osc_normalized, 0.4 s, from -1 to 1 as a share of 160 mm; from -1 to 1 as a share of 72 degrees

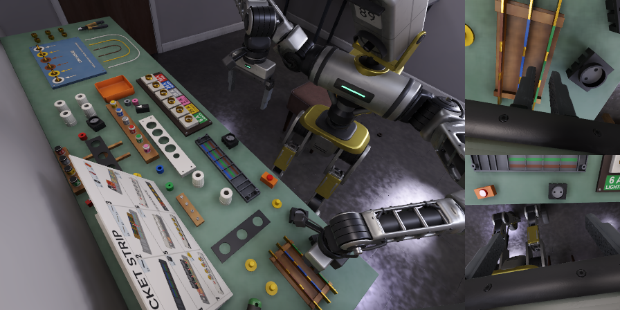R 325 -239 259, 0 0 -100, 0 -100 0, 110. L 527 160 56, 0 1 -100, -98 22 0, 20. Base. Camera 823 48 696, -52 -33 -79, -62 78 9

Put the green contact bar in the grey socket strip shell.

[0.000, 0.000, 0.000, 0.000, 0.000, 0.000, -1.00, 0.000, 0.005, -0.028, 0.000, 0.000, 0.000, 0.64, 0.000, 0.000, 0.000]
